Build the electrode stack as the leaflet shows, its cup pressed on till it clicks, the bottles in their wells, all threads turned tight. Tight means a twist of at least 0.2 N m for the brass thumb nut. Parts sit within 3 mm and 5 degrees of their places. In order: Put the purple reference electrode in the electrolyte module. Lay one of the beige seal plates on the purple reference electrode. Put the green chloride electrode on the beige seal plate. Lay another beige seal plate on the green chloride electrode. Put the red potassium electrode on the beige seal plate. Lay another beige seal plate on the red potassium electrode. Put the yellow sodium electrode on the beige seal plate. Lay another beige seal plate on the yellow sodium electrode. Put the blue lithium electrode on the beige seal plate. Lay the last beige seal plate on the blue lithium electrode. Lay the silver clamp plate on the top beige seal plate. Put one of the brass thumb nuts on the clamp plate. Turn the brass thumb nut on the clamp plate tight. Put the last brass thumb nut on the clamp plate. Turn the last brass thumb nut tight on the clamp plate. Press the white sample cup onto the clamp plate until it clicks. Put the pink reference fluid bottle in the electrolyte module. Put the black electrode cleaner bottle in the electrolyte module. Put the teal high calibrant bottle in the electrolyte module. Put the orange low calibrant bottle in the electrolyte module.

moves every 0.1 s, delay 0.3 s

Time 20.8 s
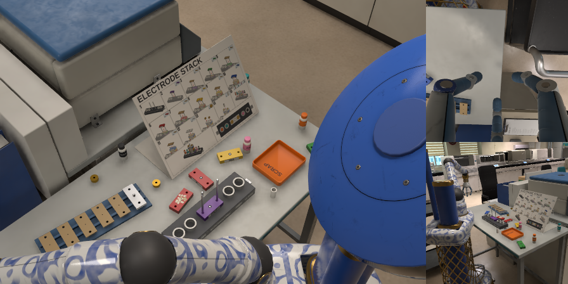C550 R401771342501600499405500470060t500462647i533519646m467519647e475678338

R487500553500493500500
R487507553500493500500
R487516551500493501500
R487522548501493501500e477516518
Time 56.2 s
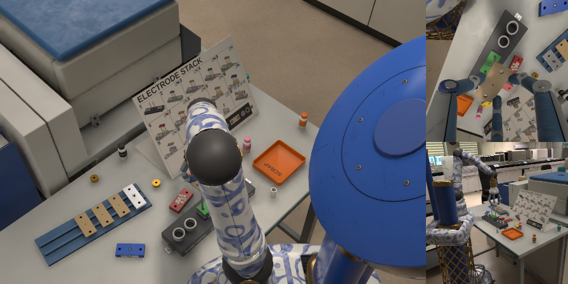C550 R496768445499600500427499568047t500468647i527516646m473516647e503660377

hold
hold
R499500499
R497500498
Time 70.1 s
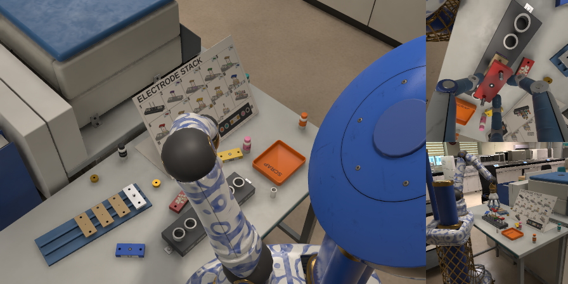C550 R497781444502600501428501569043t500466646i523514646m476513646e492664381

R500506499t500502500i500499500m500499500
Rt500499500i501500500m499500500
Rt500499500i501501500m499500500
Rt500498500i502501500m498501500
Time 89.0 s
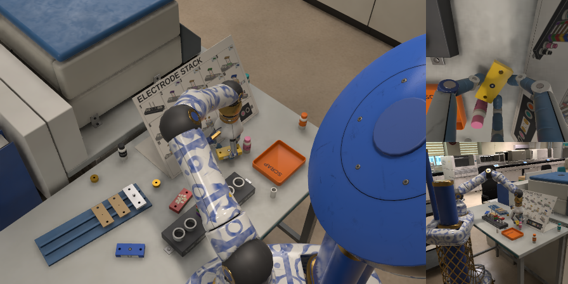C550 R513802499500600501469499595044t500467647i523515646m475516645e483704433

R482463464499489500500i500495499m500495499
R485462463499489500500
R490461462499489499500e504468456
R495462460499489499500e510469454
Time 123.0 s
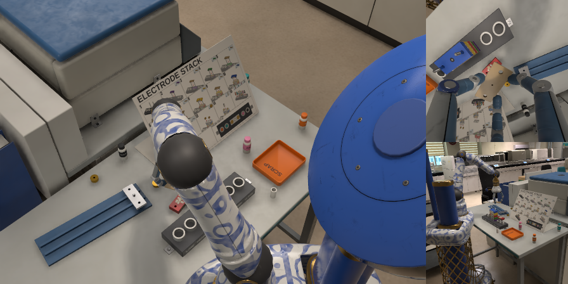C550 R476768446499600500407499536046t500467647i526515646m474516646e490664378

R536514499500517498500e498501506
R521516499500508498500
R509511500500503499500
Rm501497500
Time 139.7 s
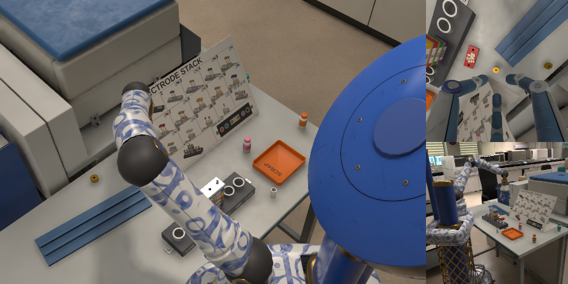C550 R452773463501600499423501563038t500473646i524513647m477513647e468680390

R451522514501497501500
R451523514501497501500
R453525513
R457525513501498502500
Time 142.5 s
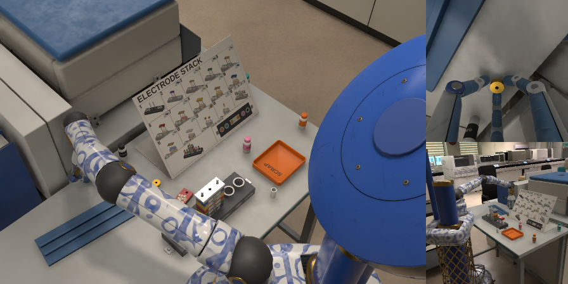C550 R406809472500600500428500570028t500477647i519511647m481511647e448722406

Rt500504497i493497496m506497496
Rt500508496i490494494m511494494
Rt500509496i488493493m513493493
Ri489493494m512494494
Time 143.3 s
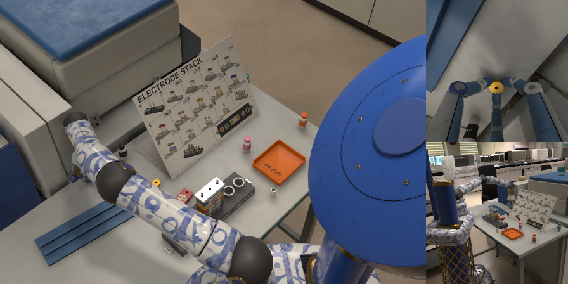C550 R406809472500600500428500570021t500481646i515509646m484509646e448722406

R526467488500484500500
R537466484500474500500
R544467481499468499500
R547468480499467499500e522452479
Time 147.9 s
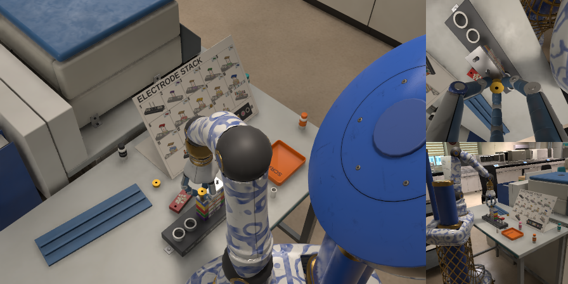C550 R494773437500600500462500407020t500481646i516508646m484509647e515658378

R500500499500557500500i488495494m510492494
R500500499500557500500
R500500500500557500500
R500500500500557500500
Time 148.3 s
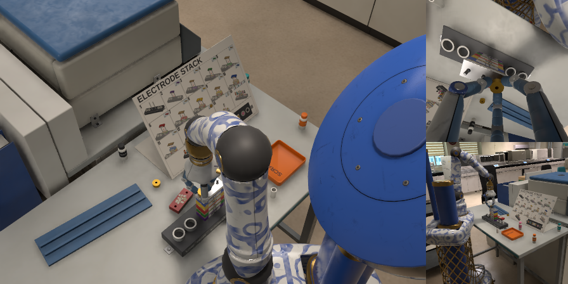C550 R494773437500600500417500445021t500481646i516507646m484510647e515658378

R500500500500557500500
R501500500500558500500
R500500500500558500500
R500501499500557500500
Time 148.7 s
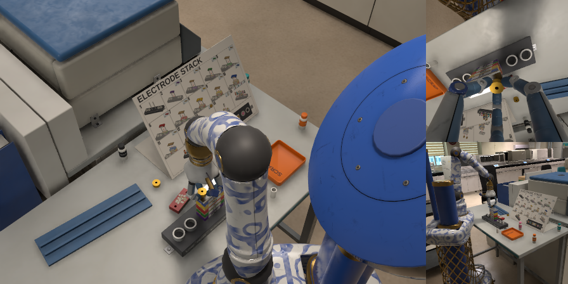C550 R494773437500600500403500524021t500481646i515508646m484509646e515658378

R500500499500557500500
R500500500500557500500
R500501500500557500500
R500501500500557500500
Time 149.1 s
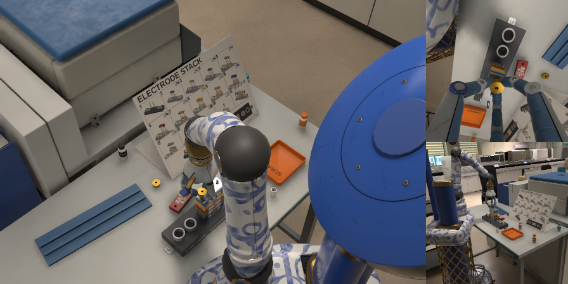C550 R494774437500600500452500588021t500482646i516509646m484510646e515658378

R500500500500557500500
R500500499500557500500
R500500499500558500500
R500500500500558500500
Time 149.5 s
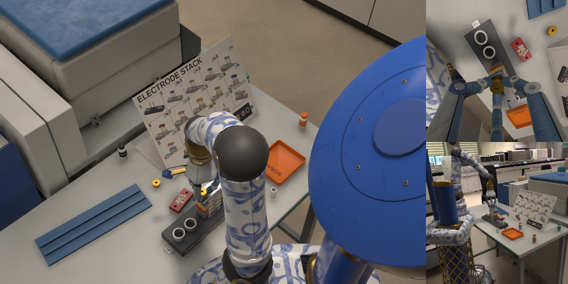C550 R494774437500600500532500595020t500482646i516509646m484510646e514658378

R500500500500557500500
R500500500501557499500
R500501499500557499500
R500500499500557500500
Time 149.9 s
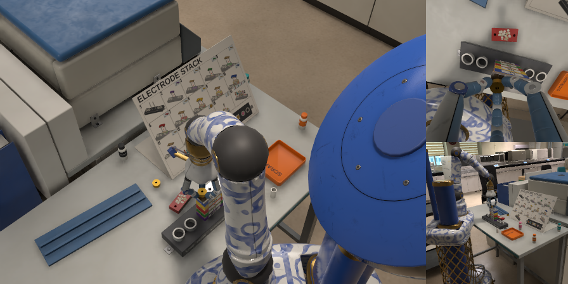C550 R494774437500600500592500540021t500482646i516509646m484510646e514658378

R500500500500557500500
R501500500500557500500
R500501500500557499500
R501502499500558499500
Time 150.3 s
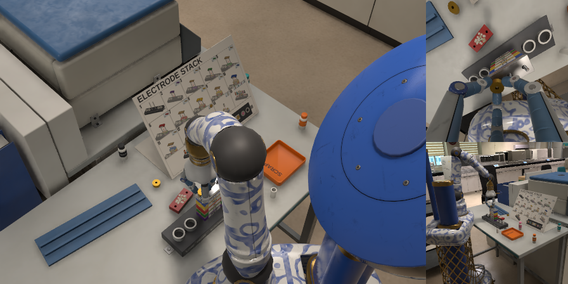C550 R494774437500600500592500460020t500482646i516509646m484509646e513658377

R501501498500558499500
R500499499501551499500i490495496
R500499500501540500500
R501500501500526500500
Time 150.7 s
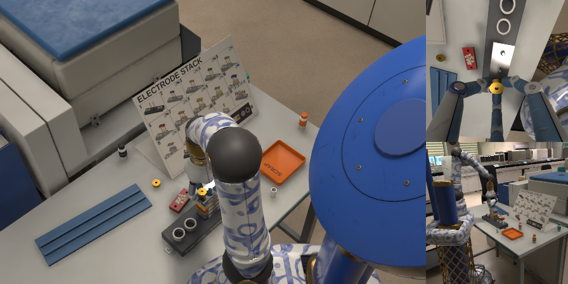C550 R494774437500600499532499405020t500481646i515508646m483509646e508659376

R501500501500512500500
hold
R501500500
hold
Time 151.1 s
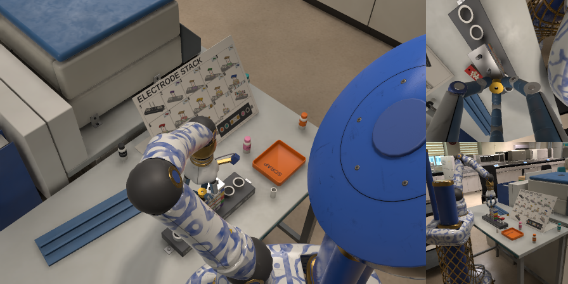C550 R494774437500600500474500403021t500481646i515509646m483509646e475671368

Rt500504499i495497498m506496498e490507500
R500500500500499500500t500499500i500499500m501500500e487509500
R500499500500488500500i501500500m499500500e487510500
R501498500500469500500t500499500i501501500m499501500e495504499
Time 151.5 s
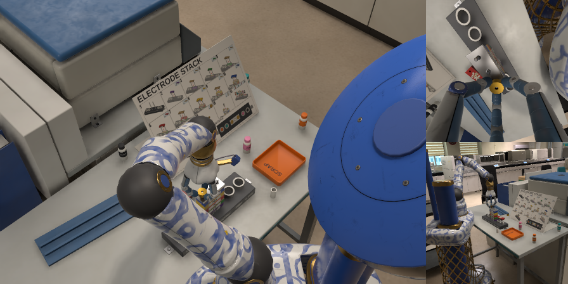C550 R494774437500600500471500404020t500481646i515509646m483509646e473673368

R500497500500453500500t500498500i502501500m498501500
R500498500500443500500
R500499500500440500500e546471504
R500500500500439500500i502501500
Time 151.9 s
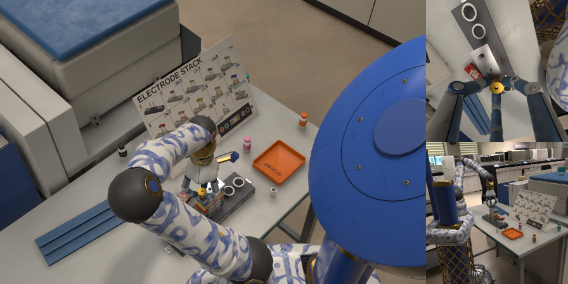C550 R494773437500600500491500400024t500480647i516510647m481509647e468676368

R500500500500438500500m500501500
R500500500500438500500
R499500500500439500500m500501500e546486511
R499500500499439500500
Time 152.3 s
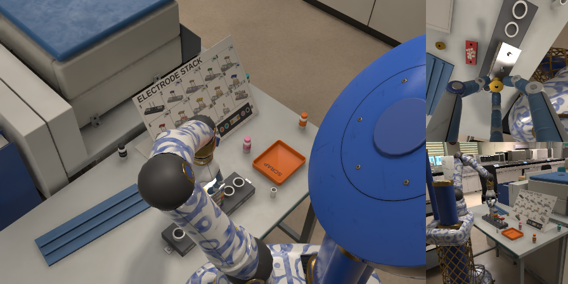C550 R494773437500600500569500427028t500478647i518511647m480510647e485666369

R500499500499439500500t500499500
R500499500500439501500
R500500500500440501500
R500500500500440500500
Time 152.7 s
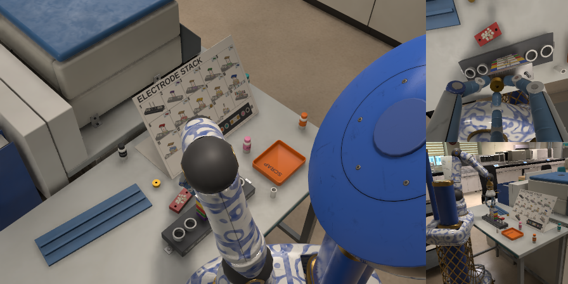C550 R494773436500600500600500509029t500478647i519511647m480511647e503660374

R499500500500439500500
R500500500500439500500
R501500500499439500500
R500500500499439500500
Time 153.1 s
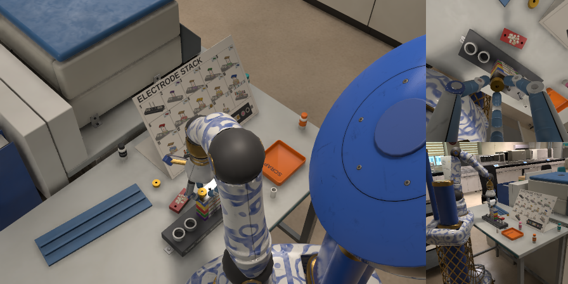C550 R494773437500600500557500582029t500477647i519511647m480511647e512658376

R499500500500438500500
R500499500500438501500
R500499500499439500500
R500500500500439500500
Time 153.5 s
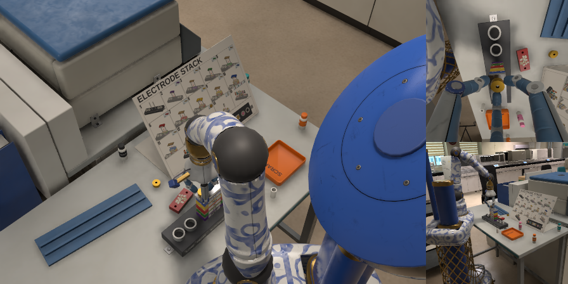C550 R494773437500600500472500596029t500477647i519511647m480511647e514658377

R500501500500441500500t500505500i495497500m505497500
R500502500500444500500
R500503500500458500500t500505500i495497500m505497500
R500502500500479500500i499499499m501500499
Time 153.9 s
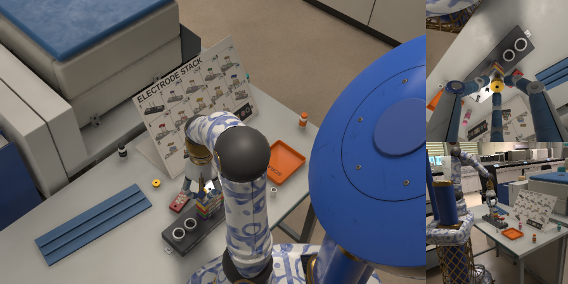C550 R494773437500600500408500539029t500477647i519511647m480511647e515658377

Rt500504498i494496497m506498497
Rt500507497i490493495m511496495
Rt500509496i487491493m514494494
R500500499500508500500
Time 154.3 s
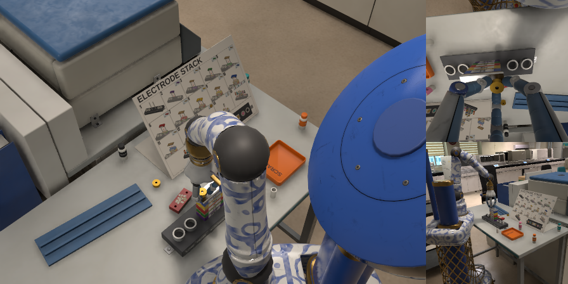C550 R494773437500600500402500481023t500481647i516510648m482509648e514658378

R500500499500520500500
R500500500500535500500i488493494
R500500500500548500500m512493494
R499500499500555500500
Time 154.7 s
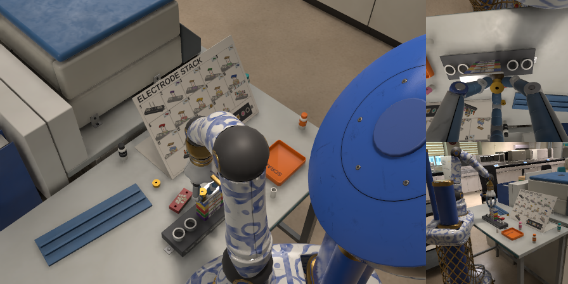C550 R494774437500600500401500484020t500482647i516509647m484509647e514658378

R499500499500558500500
R499500500500558500500e492501498
R499500500500558500500i487495494m511492494
R499500500500558500500
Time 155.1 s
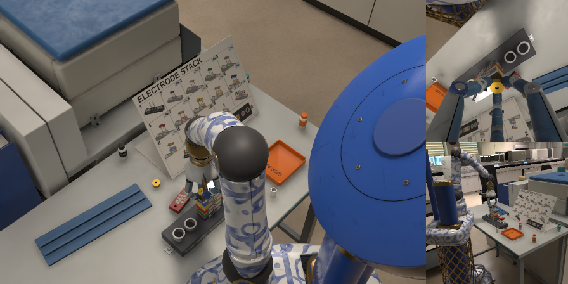C550 R494774437500600500411500545020t500482646i516508647m484509647e514658378

R500500500500558500500
R500500500500557500500
R500500500500558500500
R500500500500558500500e477503493
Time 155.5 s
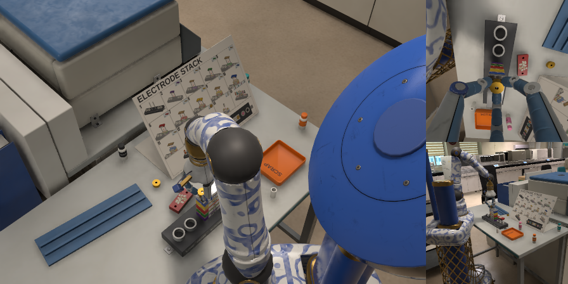C550 R494774437500600500475500597020t500482647i516509647m484509647e511659377

R500500500500558500500
R500500500500558499500
R500500500500557499500
R500500500501557499500
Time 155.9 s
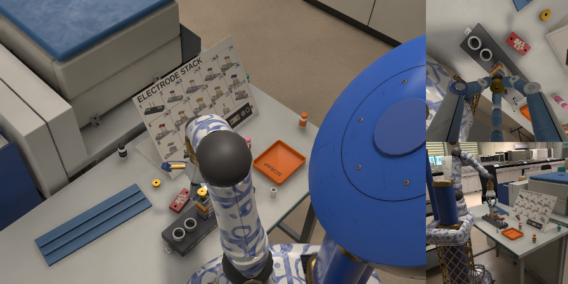C550 R494774437500600500555500584020t500482647i516509647m484509647e505659375

R501500500501558500500
R501500500500558500500
R501500501500557500500
R501500500500557499500
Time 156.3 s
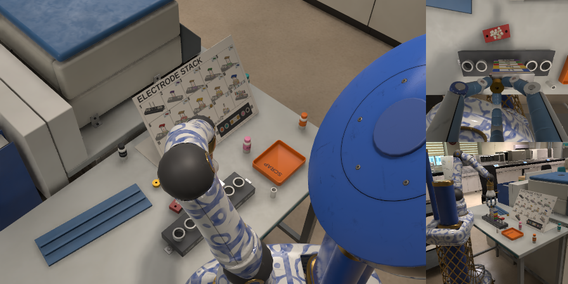C550 R494774437500600500599500515020t500482647i516509647m484509647e489664371

R501500500500558500500
R501500500500558500500
R501500500500558500500e471527501
R501500500500558499500
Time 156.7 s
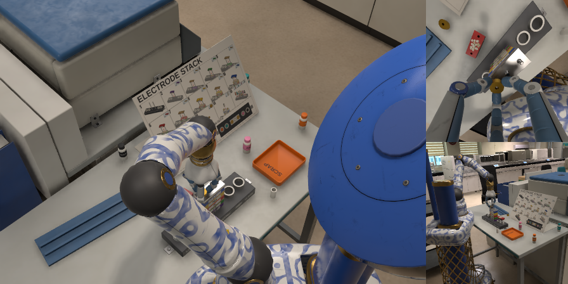C550 R494774437500600500578500437020t500482647i515509647m484508647e472673368

R501500500500557500500
R501500500500552500500
R501499500499543500500e471541509
R501499500499529500500e469549512
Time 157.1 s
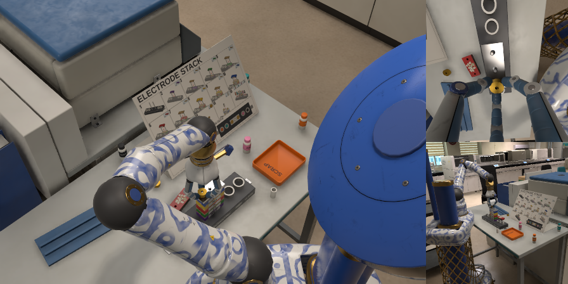C550 R494774437500600500505500400020t500482647i515509647m483509647e459685368

R500500500500514500500
hold
hold
hold
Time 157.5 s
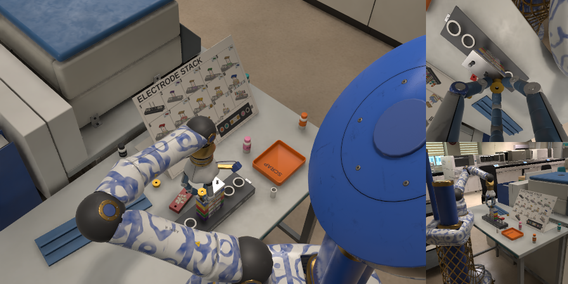C550 R494774437500600500446500416020t500482646i516509647m484509647e447701371

R501499500499499500500t500504498i493497497m505496497
R501499500499497500500t500501500i499500500m500500501
R501498500500487500500t500499500i501500500m499500500
R500496500500475500500t500498500i501501500m499501500
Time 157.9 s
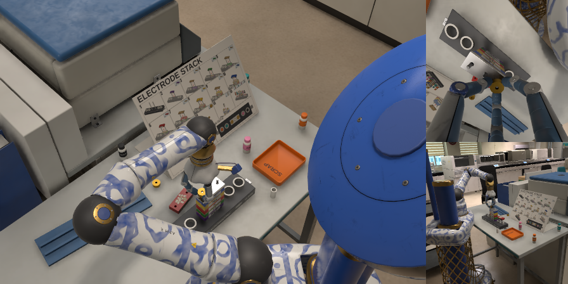C550 R494774437500600500443500418020t500482646i516509647m484509647e446703372

R500497500500459500500t500498499i502500499m499501499e510481494
R500499500500446500500t500497499i502501499m499501499
R500500499500440500500t500498500i503501500m498501499
R500499500500439500500m499501500
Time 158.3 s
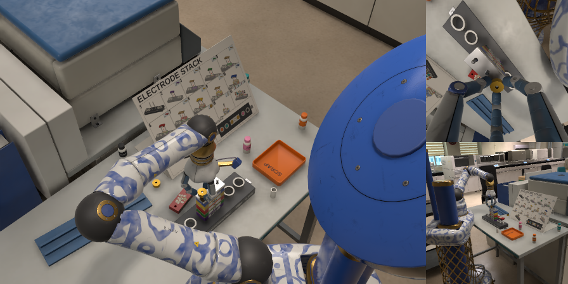C550 R494773437500600500465500406025t500480647i517510647m481510647e448700371

R500499500500439500500
R500500500500439500500
R500500500500439500500
R500500500500439500500t500499500
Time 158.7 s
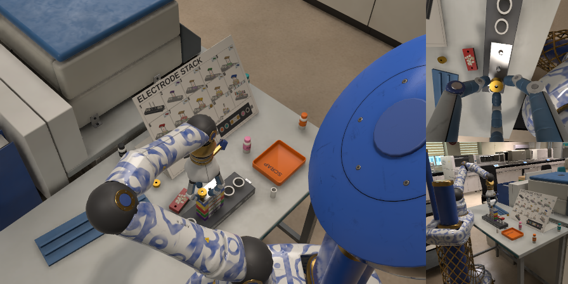C550 R494773437500600499549500413029t500478646i520511647m480511647e456688369

R500500500500438501500
R500499500500438501500
R500499500500439500500
R499500500500439500500
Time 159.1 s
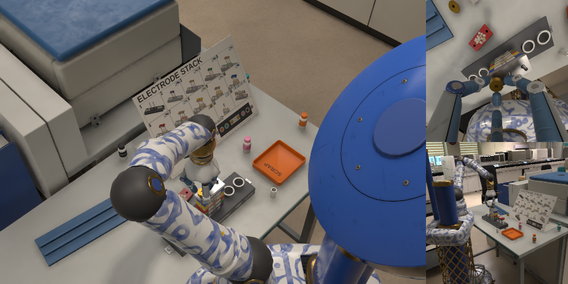C550 R494773437500600499598500483030t500477646i520511647m480511647e469675368

R500500500500439501500
R501500500500439501500
R500500500500439500500
R499500500500439500500e536492510
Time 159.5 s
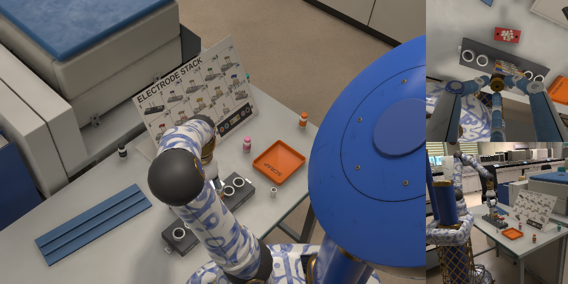C550 R494773437500600500575500566030t500477646i520511647m480511647e487665370

R499499500500440500500
R500499500500440500500
R500499500500439500500
R500500500500439500500
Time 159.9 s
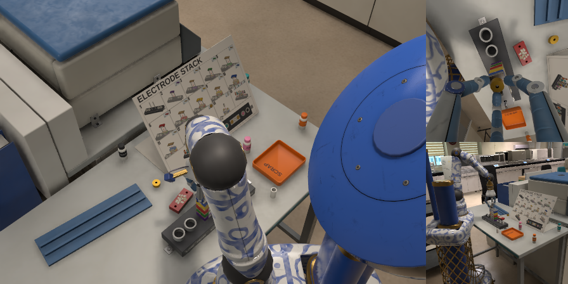C550 R494773437500600500496500600030t500477646i520511647m480511647e504659374

R500500500499439500500
R500500500499439500500
R499500500500439500500
R500500500500439501500
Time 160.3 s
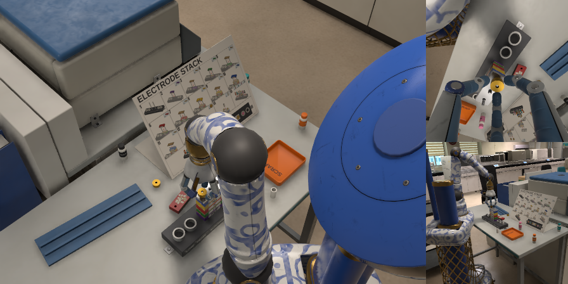C550 R494773437500600500420500561030t500477646i520511647m480511647e513658377

R500500500500439500500
R500500500500441500500t500503500i497498500m503499500
R500502500500451500500t500505500i495497500m505498500
R500503500500464500500i495497500m505497500
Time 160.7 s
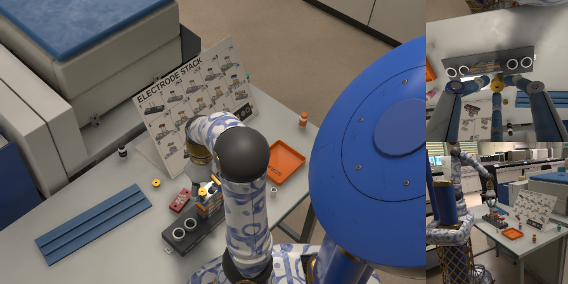C550 R494773437500600500403500477030t500477646i520511647m480511647e514658377

R499503500500481500500t500505500i495497499m505497499
R500501500500493500500t500501500i497499499m502499499
Rt500504498i493496496m506498497
Rt500507496i489493494m510495495
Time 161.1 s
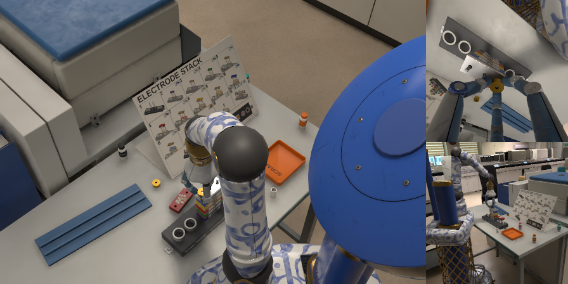C550 R494774437500600500436500423022t500481647i517509648m483509647e514658377

R500501500500503500500t500509496i488492494m512494494
R500500501500512500500i489492494
R500500501500524500500
R500500500500539500500
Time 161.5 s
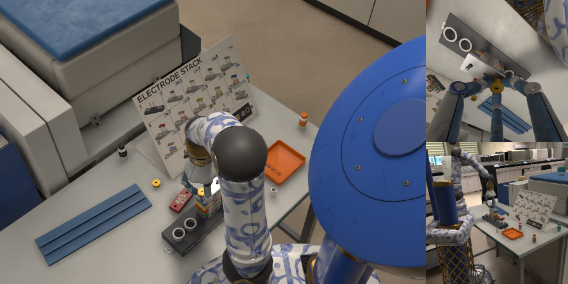C550 R494774437500600500437500422020t500482646i515509647m484509646e513658378

R500500500500550500500
R500500500500556500500e493500498
R500500500500557500500
R500500500500557499500
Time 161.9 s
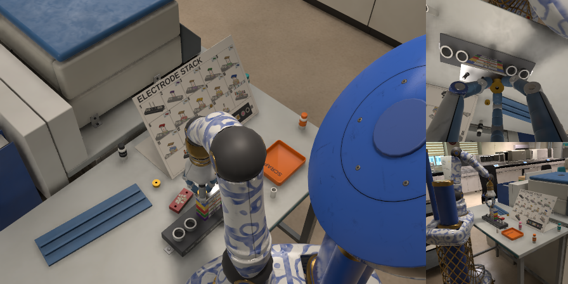C550 R494774437500600500411500455020t500482646i516508647m485510646e513659378

R500500500500558500500i487495494m509493495
R500500500500557500500
R500500500500557500500e481503494
R500500500500557499500
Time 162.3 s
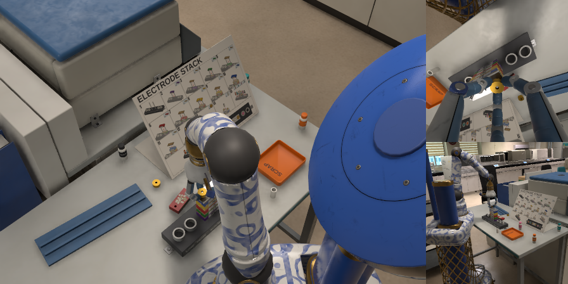C550 R494774437500600500406500535020t500482646i516508647m485510646e510659377

R500500500500557499500
R501500500500557500500
R501500500501557500500e461513490
R501500500501557500500
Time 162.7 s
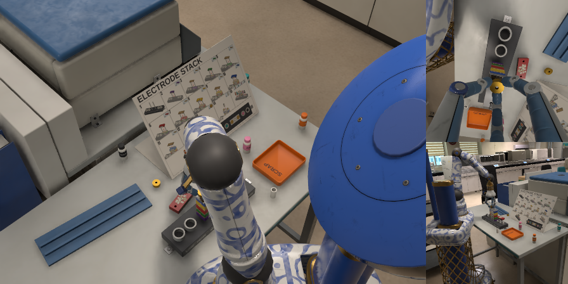C550 R494774437500600500462500593020t500482646i516509647m484509646e503660374

R500500500500557499500
R501500500500557500500
R501500500500557500500
R501500500500557500500
